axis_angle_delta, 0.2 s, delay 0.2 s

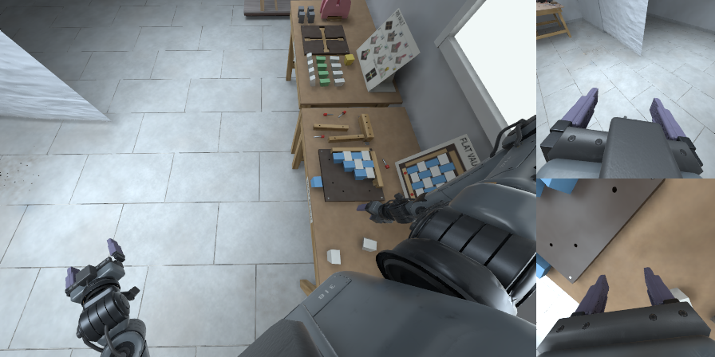R 58 -496 86, 18 -3 -98, -92 -34 -16, 63. L 484 392 356, 86 25 -44, 20 -97 -17, 94. Base. Head -36 69. Camera 205 -33 925, 29 -21 -93, -59 -81 0

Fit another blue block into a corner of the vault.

right position: -8.5 8.3 0.0; rotation: -0.08 0.11 0.99 30.0
left position: 0.0 0.0 0.0
base: 0.0 0.0 0.0
